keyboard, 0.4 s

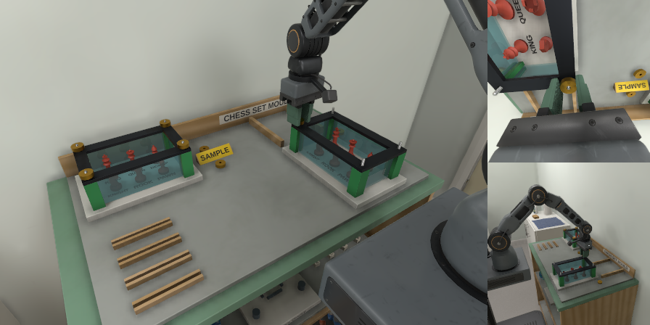R 135 370 706, -1 100 -2, -80 -2 -59, 25. Base. Camera 495, -1 58 81, 100 1 0

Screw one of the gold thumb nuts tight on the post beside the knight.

> z15
